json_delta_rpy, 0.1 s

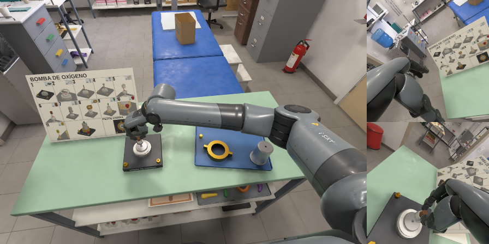R 533 110 124, 0 3 -100, 20 98 3, 0, tips 16 34 123, 24 58 125, 6 44 67, -13 41 59. L 359 422 455, -1 0 -100, -95 -30 1, 96, tips 17 13 122, 29 -106 123, 6 -107 125, -18 -107 121. Base. Head -8 50. Camera 126 -10 678, 63 -9 -77, -14 -99 0

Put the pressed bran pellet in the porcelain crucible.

{"right": {"position": {"x": 0.1, "y": 0.7, "z": -1.3}}}
